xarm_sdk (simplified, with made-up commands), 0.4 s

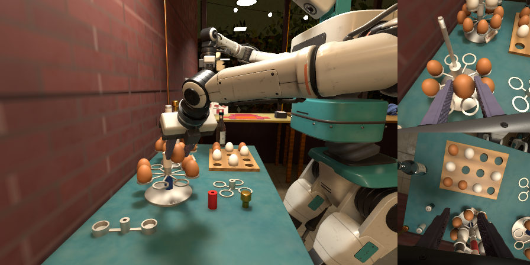R 441 -280 308, 0 0 -100, 0 100 0, 56. L 550 118 155, 28 -65 -71, -92 -40 1, 43. Base. Camera 483 698 339, 1 -98 -21, -100 0 -1
right.set_servo_cartesian([440.8, -280.0, 308.1, -179.7, -0.1, 180.0])
right.set_gripper_position(375)
left.set_servo_cartesian([549.7, 118.3, 154.7, 179.4, -45.0, -66.3])
left.set_gripper_position(287)
base.move(0.0, 0.0, 0.0)

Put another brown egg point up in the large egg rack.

right.set_servo_cartesian([440.8, -280.1, 308.1, -179.7, -0.1, 180.0])
left.set_servo_cartesian([593.4, 149.8, 113.5, 179.9, -44.9, -57.9])
left.set_gripper_position(268)
base.move(-0.1, 0.0, 0.0)
